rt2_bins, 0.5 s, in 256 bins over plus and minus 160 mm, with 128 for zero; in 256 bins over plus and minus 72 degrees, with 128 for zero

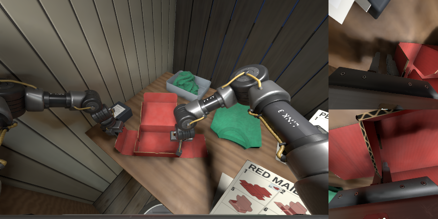R 477 -85 21, 32 0 -95, 0 100 0, 2. L 505 262 22, 2 -16 -99, -12 -98 16, 20. Base. Head 0 48. Camera 127 1 662, 68 0 -74, 0 -100 0

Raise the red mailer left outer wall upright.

0 128 128 128 128 128 128 254 128 115 120 144 130 127 209 128 128 128 128 128
